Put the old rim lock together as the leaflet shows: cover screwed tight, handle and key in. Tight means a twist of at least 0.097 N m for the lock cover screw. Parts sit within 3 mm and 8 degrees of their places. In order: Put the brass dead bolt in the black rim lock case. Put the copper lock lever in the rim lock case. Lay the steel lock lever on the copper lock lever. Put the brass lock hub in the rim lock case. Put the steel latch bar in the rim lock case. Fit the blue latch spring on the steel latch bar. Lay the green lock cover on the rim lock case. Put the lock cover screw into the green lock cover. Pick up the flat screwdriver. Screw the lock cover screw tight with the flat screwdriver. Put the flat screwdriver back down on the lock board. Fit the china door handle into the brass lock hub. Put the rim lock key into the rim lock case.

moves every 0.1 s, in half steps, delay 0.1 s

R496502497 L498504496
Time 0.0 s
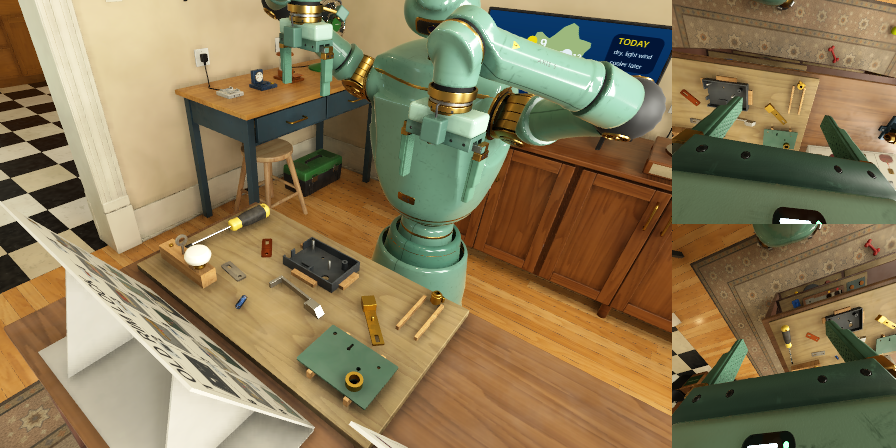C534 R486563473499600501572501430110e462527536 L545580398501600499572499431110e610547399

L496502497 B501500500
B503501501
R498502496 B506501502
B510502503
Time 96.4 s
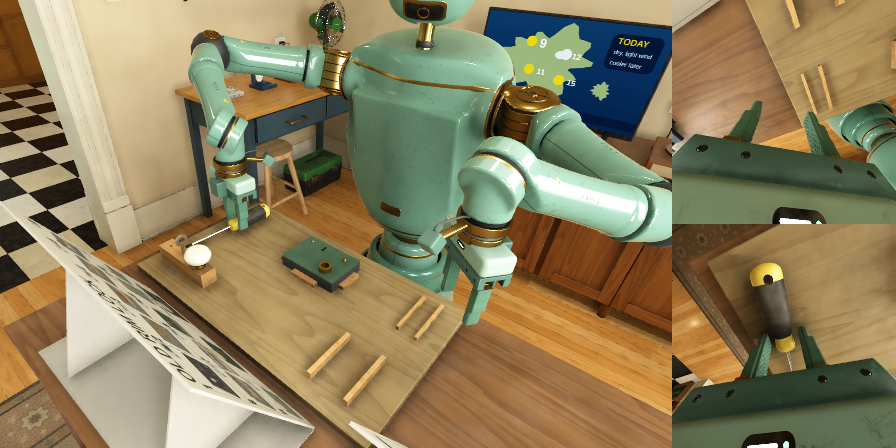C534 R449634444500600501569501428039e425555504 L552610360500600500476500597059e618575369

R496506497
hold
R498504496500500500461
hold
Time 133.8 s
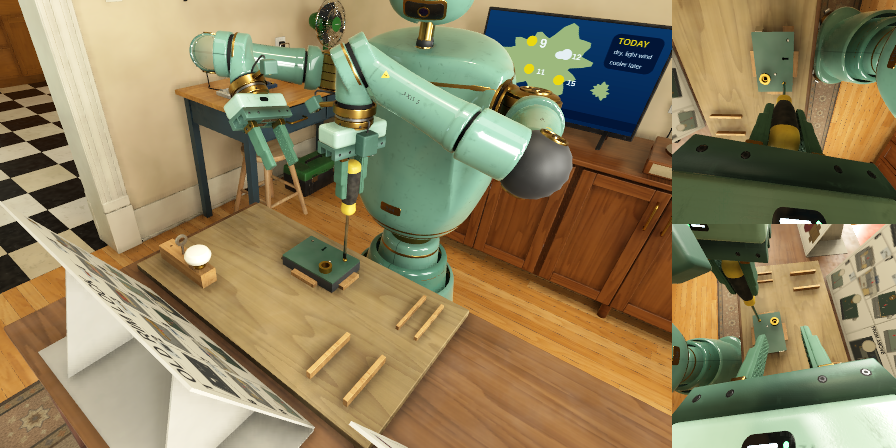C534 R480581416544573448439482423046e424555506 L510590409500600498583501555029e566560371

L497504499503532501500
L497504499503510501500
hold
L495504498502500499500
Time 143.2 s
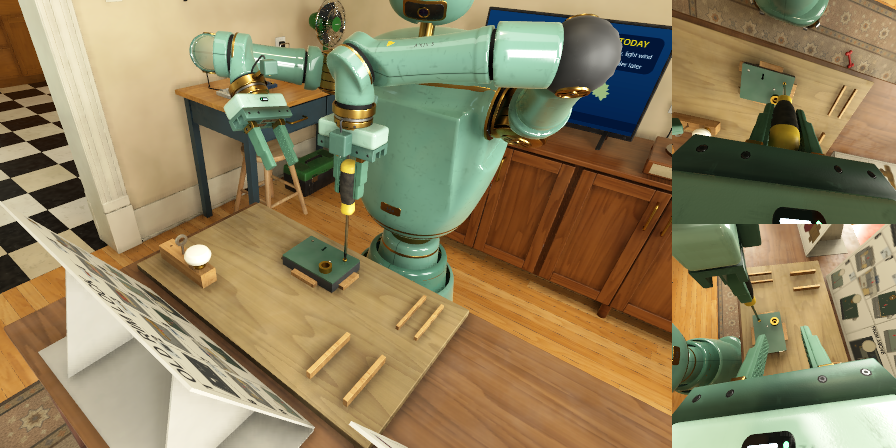C534 R480582415544573448439482423046e424555506 L510591409500600498575499433029e573527379

L496504500503608501500
L496504500503608501500
L496504500504608503500
L496504500504606503500e500538487
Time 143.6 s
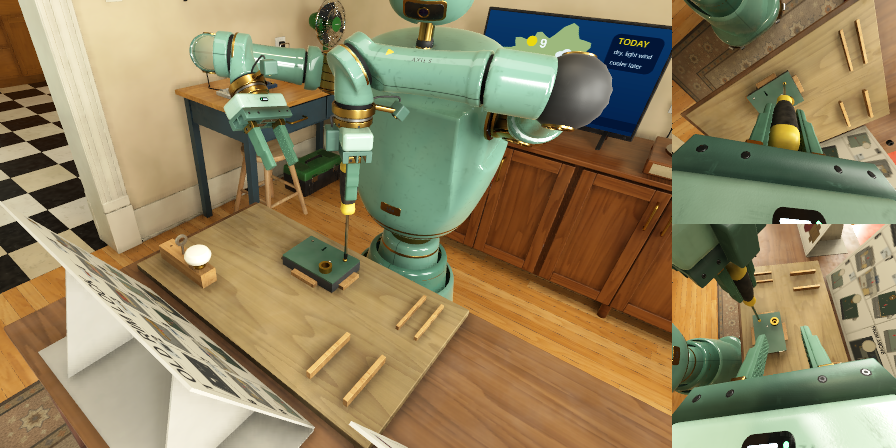C534 R480582416544573448439482423046e424555506 L510591409501600499503499400029e572537375

L496504502503608501500
L496504502504608500500
L498504501504608500500
L498504501503608501500
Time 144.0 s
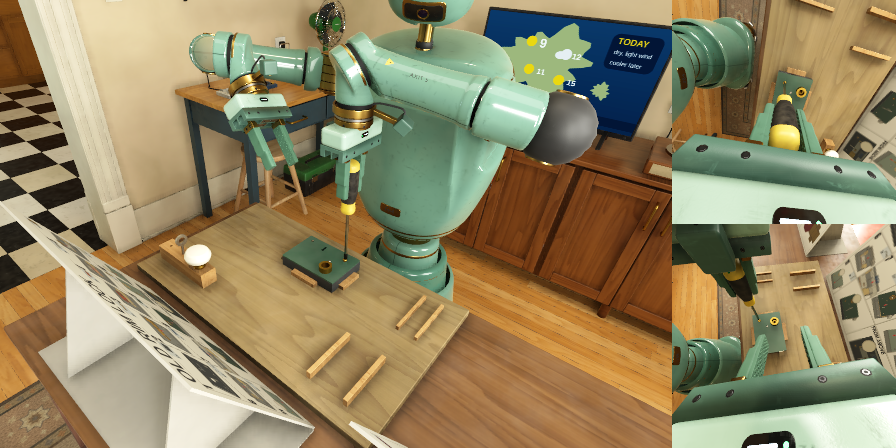C534 R480582415544573448439482423046e424556506 L510591409500600499431499428029e570548372

L497504499502606499500e490530498
L497504499502606499500
L497504499502608499500e496506502
L497504499503608501500e503488501
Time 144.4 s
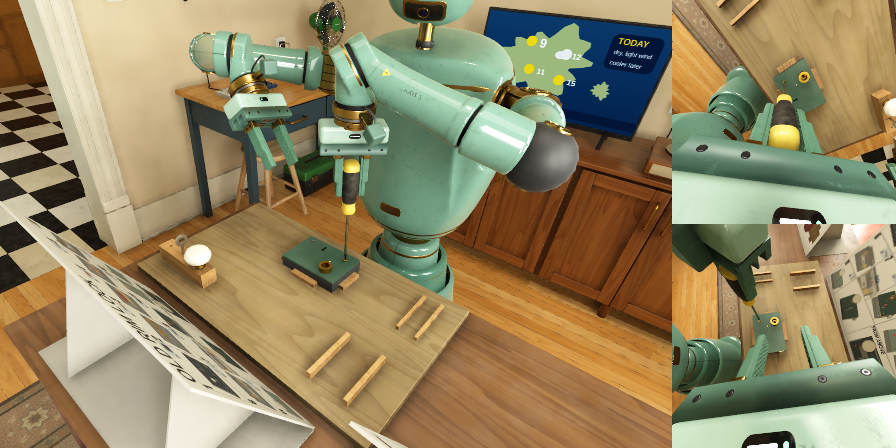C534 R480582416544573447439482423046e424556506 L510591409501600500400501500029e567557371

L497504499503606501500e504484500
L496504497502606499500e504482500
L495504498502606499500e504482500
L495504498503608501500e506484499
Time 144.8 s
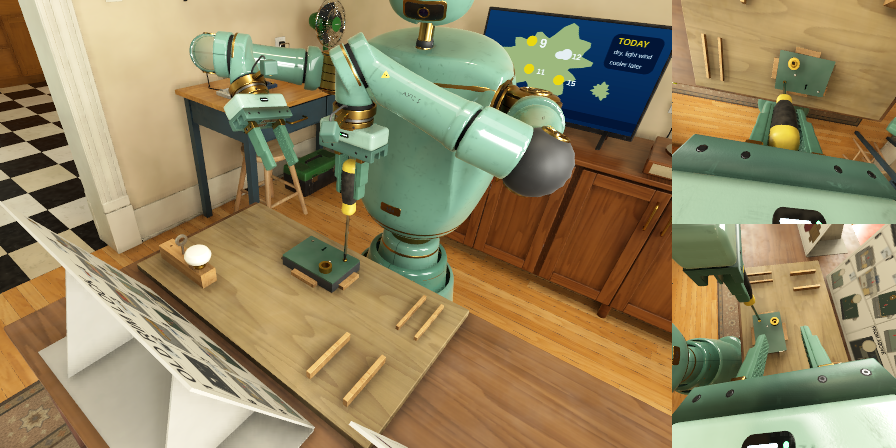C534 R480582415544573448439482423046e424556506 L510591409502600499431502572029e567558371

L496504497503606501500e506484499
L495504498503606501500e509480500
L496504500503608501500e509476500
L496504500503606501500e509476500
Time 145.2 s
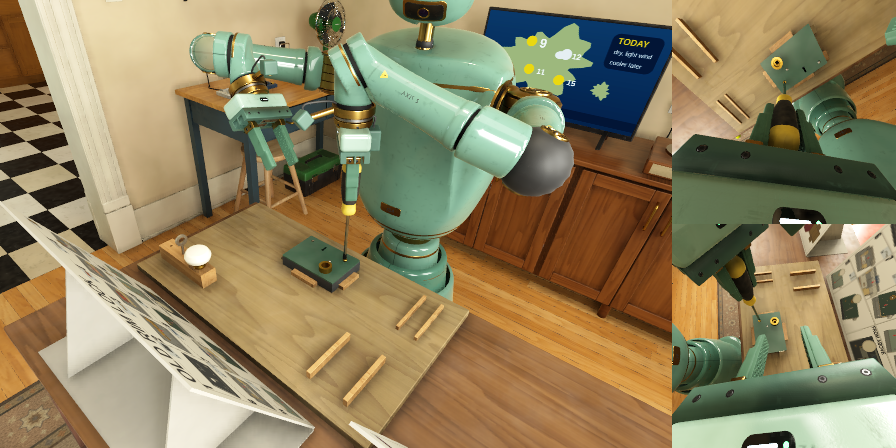C534 R480581415544573448439482423046e424555506 L510591409502600498514501599029e567557371

L495504498504606500500e506488499
L495504498504606500500e502498499
L496504500503602501500
L496504500502584499500
